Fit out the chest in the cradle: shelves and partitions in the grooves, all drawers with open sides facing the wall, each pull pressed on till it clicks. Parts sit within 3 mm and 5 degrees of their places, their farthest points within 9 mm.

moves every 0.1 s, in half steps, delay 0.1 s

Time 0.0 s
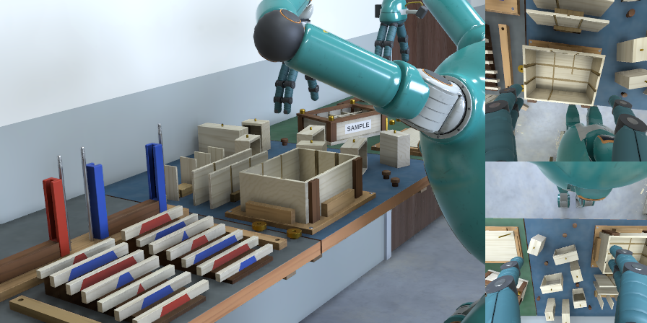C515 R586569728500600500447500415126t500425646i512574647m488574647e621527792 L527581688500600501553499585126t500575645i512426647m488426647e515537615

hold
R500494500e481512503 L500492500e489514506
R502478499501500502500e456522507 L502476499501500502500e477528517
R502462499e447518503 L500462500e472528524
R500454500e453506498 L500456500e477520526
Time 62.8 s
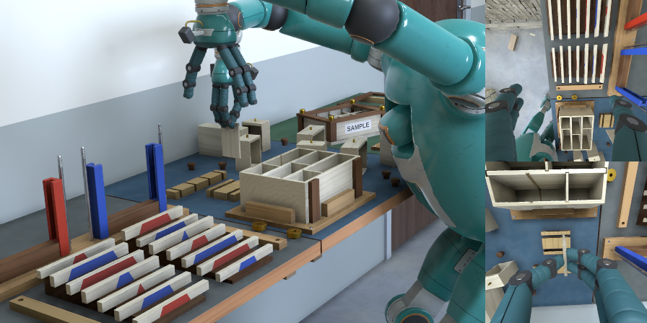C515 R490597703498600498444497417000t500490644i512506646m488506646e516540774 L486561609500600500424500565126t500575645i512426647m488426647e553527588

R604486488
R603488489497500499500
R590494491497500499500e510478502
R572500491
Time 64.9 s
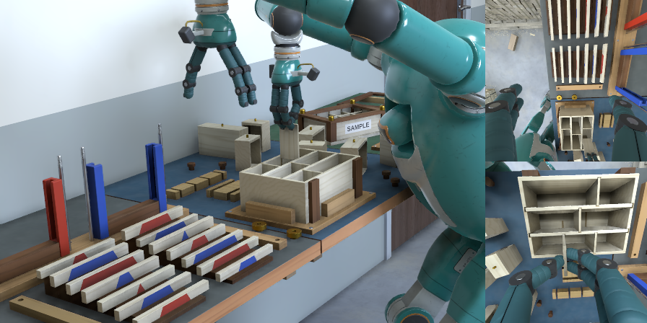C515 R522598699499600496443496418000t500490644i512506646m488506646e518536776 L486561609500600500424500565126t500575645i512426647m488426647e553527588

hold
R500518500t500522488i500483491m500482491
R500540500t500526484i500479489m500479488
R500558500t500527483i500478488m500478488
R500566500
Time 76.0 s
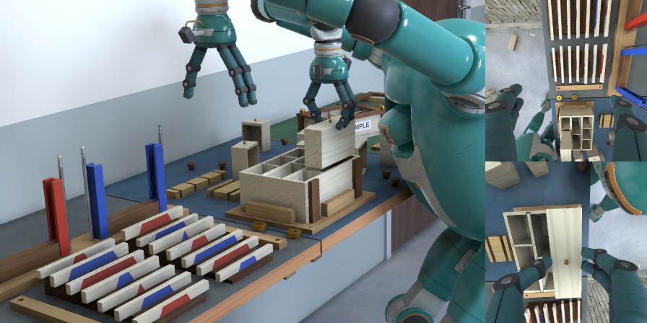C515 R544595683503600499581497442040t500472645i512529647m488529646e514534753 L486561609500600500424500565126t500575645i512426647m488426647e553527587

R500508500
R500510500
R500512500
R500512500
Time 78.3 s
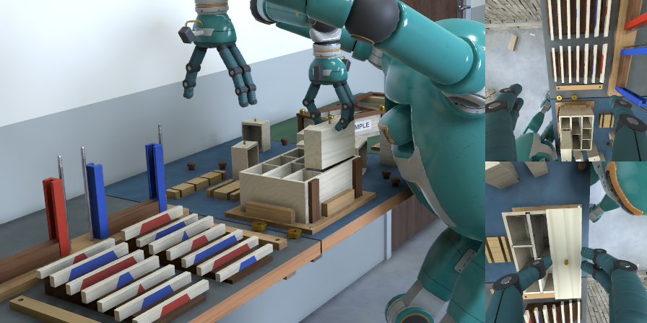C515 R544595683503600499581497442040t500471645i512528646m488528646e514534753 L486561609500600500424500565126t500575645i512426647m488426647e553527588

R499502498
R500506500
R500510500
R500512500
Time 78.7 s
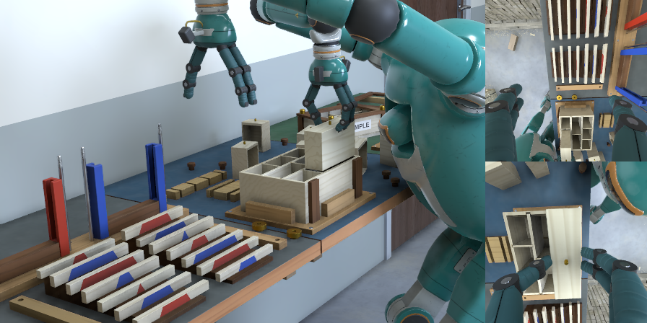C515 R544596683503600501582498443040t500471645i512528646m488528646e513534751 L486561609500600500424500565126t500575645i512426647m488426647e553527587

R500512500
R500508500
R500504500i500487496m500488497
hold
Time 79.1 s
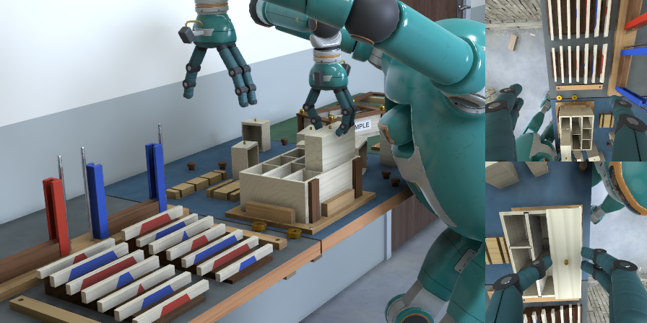C515 R544598683503600501582498443040t500471645i512528646m488528646e513536751 L486561609500600500424500565126t500575645i512426647m488426647e553527587

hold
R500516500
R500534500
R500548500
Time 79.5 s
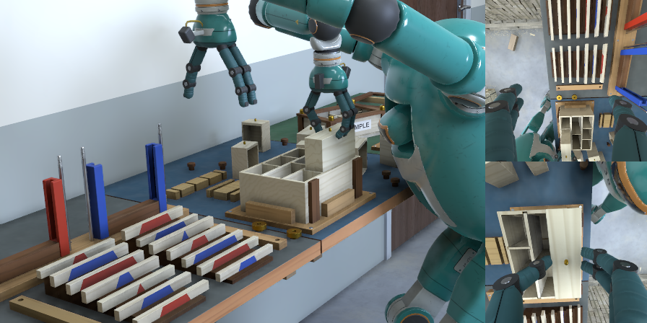C515 R544601683503600501582498443040t500471645i512528646m488528646e513536751 L486561609500600500424500565126t500575645i512426647m488426647e553527588

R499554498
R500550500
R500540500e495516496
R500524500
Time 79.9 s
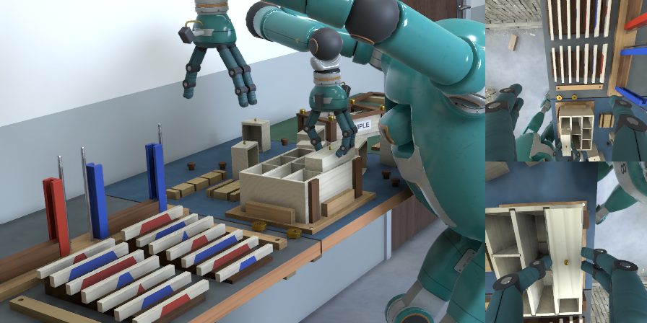C515 R544611683503600501582498443040t500471645i512528646m488528646e511543750 L486561609500600500424500565126t500575645i512426647m488426647e553527587

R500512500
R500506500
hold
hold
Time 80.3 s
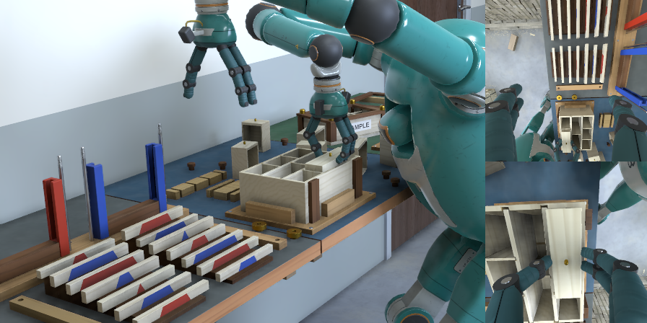C515 R544614683503600501582498443040t500471645i512528646m488528646e510544749 L486561609500600500424500565126t500575645i512426647m488426647e553527588

hold
R500500500t500508498i500493498m500494499
R500502500t500501500i500499500m500499500
Rt500499500i500501500m500501500
R500498500t500498500i500503500m500503500
R498488501t500497500i500504500m500504500
R497478506500504500500t500492500i500508500m500508500
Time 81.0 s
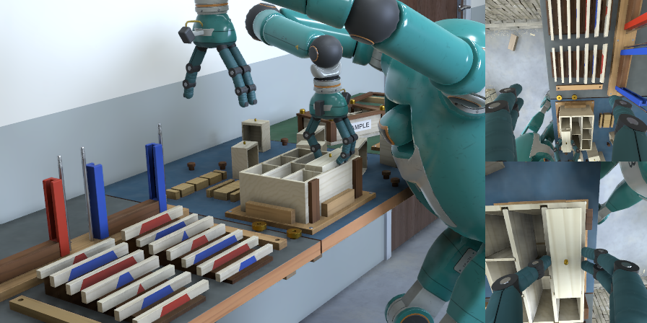C515 R544614683503600501582498443044t500469645i512530646m488530646e510544749 L486561609500600500424500565126t500575645i512426647m488426647e553527588

R488478524501512502500t500484500i500515500m500515500
R475482547499522503500t500479500i500520500m500520500
R461486571498532505500
R452490589498540505500
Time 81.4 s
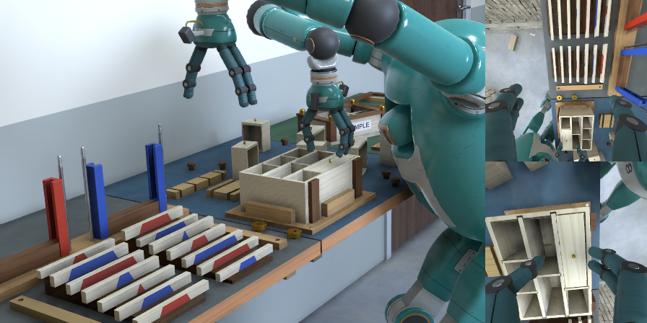C515 R541610688502600501577499436074t500454646i512545647m488545647e511542756 L486561609500600500424500565126t500575645i512426647m488426647e553527588

R447492596499544503500e538492618
R447494596500544500500e547494618
R447494596502544499500e552502611
R447496596502544499500e558504601
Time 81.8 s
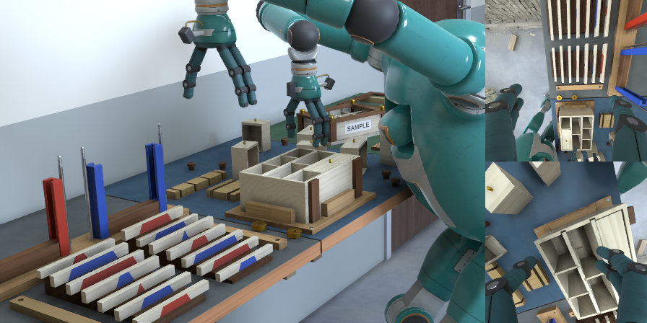C515 R530608708500600499553499416090t500445646i512553646m488553646e519541781 L486561609500600500424500565126t500575645i512426647m488426647e553527588

R447498596500544500500e565504592
R447500596501544502500e566504582
R447500596501544502500
R447502596500544500500
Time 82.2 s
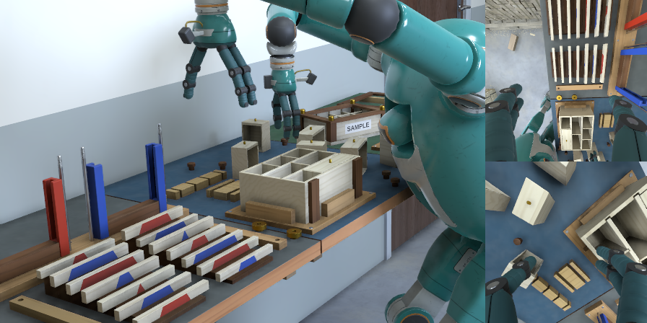C515 R519607728500600500523500403091t500445645i512553646m488553646e532542802 L486561609500600500424500565126t500575645i512426647m488426647e553527587

R447504596502544499500
R447504596502544499500
R446508594501544502500
R447510592501544502500
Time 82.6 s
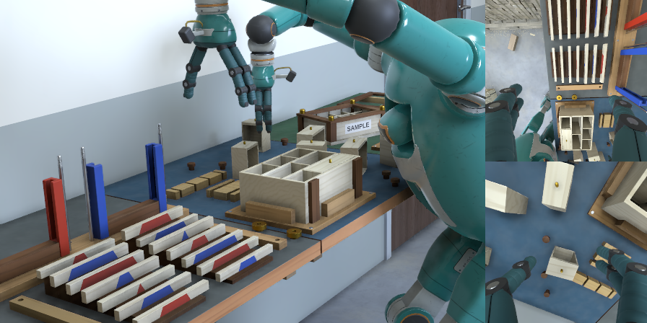C515 R507608749501600500490500400091t500445645i512553646m488553646e545543813 L486561609500600500424500565126t500575645i512426647m488426647e553527587

R455514581500538500500
R464518564500530500500
R477518542501518502500
R487516523501510502500
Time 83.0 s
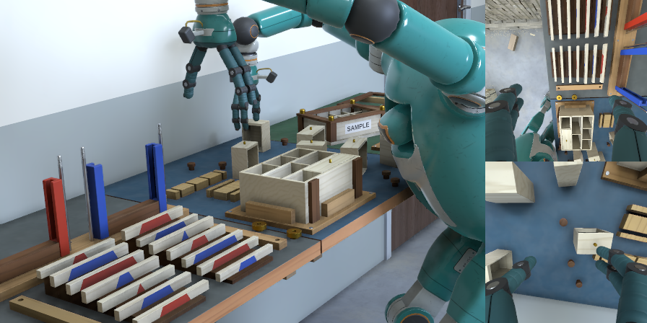C515 R497611767501600500463500407091t500445645i512553646m488553646e551545818 L486561609500600500424500565126t500575645i512426647m488426647e553527587

R495510507
hold
hold
hold
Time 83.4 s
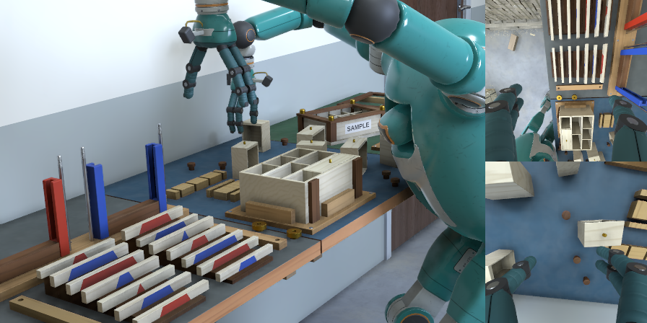C515 R496613770500600500459500409091t500445645i512553646m488553646e552545818 L486561609500600500424500565126t500575645i512426647m488426647e553527587

hold
R498500488
R498500474
R495498453
R494500438e458494472
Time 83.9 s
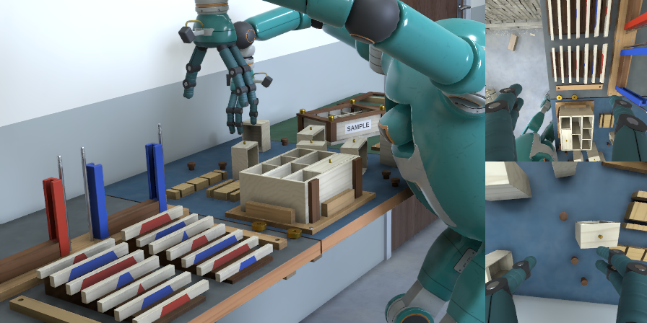C515 R495613767500600500459500409091t500445645i512553646m488553646e550545817 L486561609500600500424500565126t500575645i512426647m488426647e553527588

R493500436e457494471
R494498446
R498500462
R499502478
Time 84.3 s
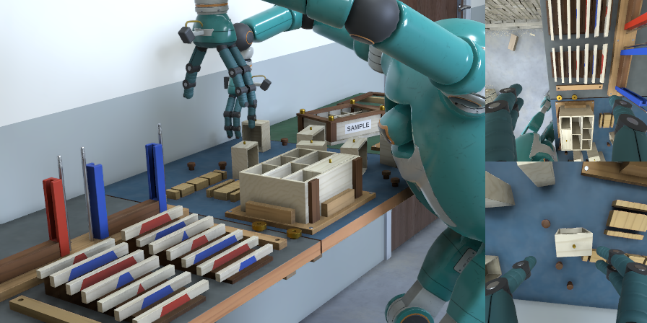C515 R494613754500600500459500409091t500445645i512553646m488553646e542545811 L486561609500600500424500565126t500575645i512426647m488426647e553527588

R499500489
hold
hold
hold
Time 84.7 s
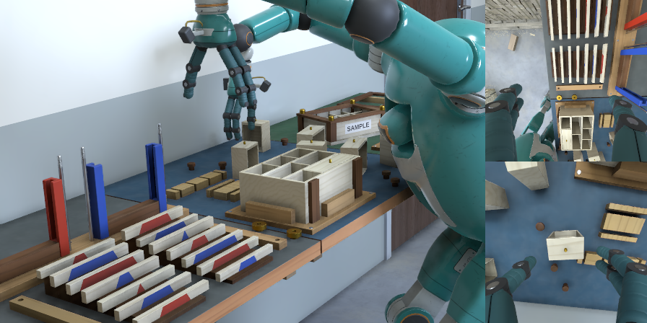C515 R494613751500600500459500409091t500445645i512553646m488553646e539545810 L486561609500600500424500565126t500575645i512426647m488426647e553527588

hold
R500510500t500508500i500494500m500494500
R500522500
R500534500t500505500i500494500m500494500
R498540501i500494500m500494500
R498534501i500494500m500494500
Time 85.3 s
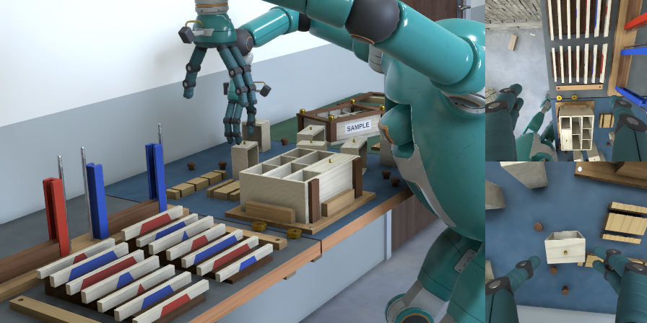C515 R494617751500600500459500409078t500452645i512548646m488548646e539546810 L486561609500600500424500565126t500575645i512426647m488426647e553527587

R498520501t500501500i500495500m500495500
R500508500t500503500i500495500m500495500
Rt500504500i500495500m500495500
Rt500504500i500495500m500495500
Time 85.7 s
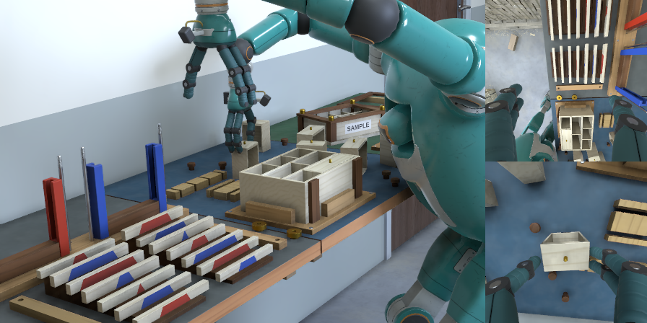C515 R494622751500600500459500409072t500453646i512542646m488542646e538548810 L486561609500600500424500565126t500575645i512426647m488426647e553527587

Rt500505500i500495500m500495500
R500500500t500503500i500498500m500498500
Rt500509500i500494500m500494500
Rt500516498i500489499m500489499
R500498500t500518497i500487498m500487498
R500484500t500519497i500486498m500486498
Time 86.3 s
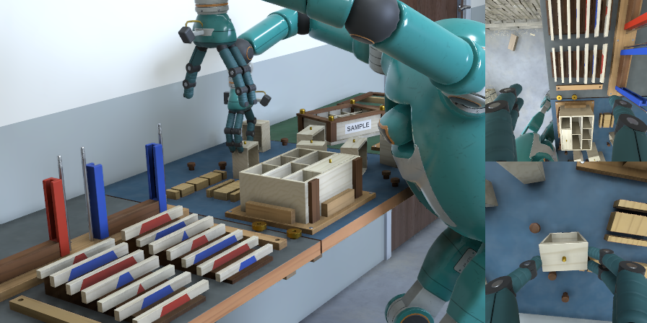C515 R494622751500600500459500409064t500456646i512538647m488538647e538548810 L486561609500600500424500565126t500575645i512426647m488426647e553527587

R500466500
R503442496500496500500i500485498m500485498
R505426488502490499500
R512422467502472499500
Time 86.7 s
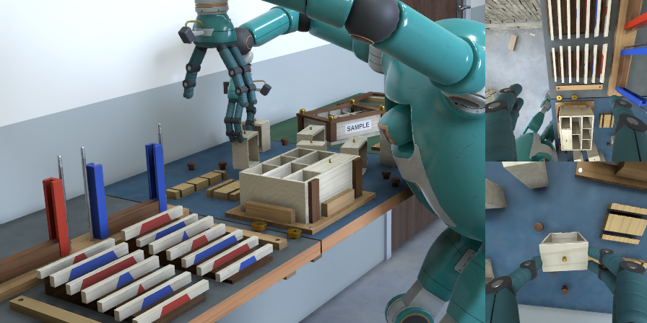C515 R494613751500600500461500408064t500457645i512538647m488538647e539546810 L486561609500600500424500565126t500575645i512426647m488426647e553527587

R521430446500450500500e482474475
R527444431500436500500
R529456423500430500500
R530468421501426497500
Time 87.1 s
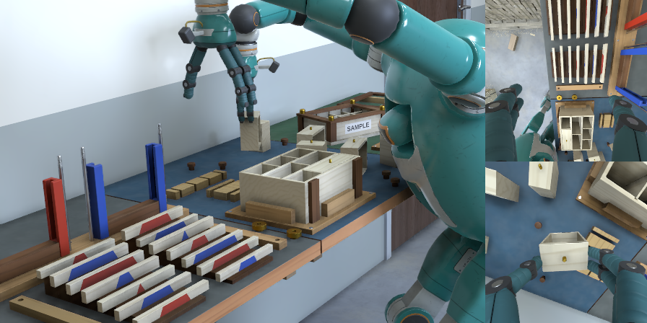C515 R499599739500600500498500400064t500457645i512538647m488538647e536541805 L486561609500600500424500565126t500575645i512426647m488426647e553527588

R530474421501426497500
R528480420500426500500
R528482421498426501500e464488445
R530486421500426500500
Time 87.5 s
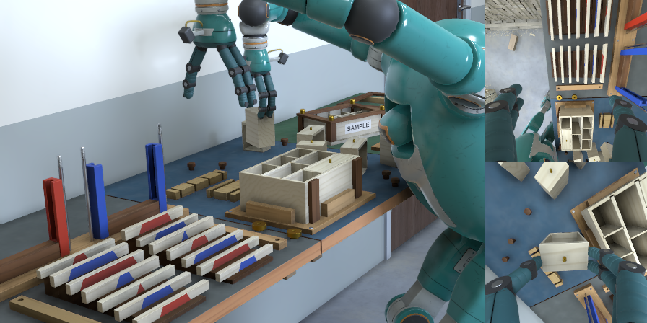C515 R505594722500600501551500414064t500457645i512538647m488538647e527540795 L486561609500600500424500565126t500575645i512426647m488426647e553527588

R530488421500428500500
R528492421499428498500
R528492421499428498500e470496430
R528494421500426500500
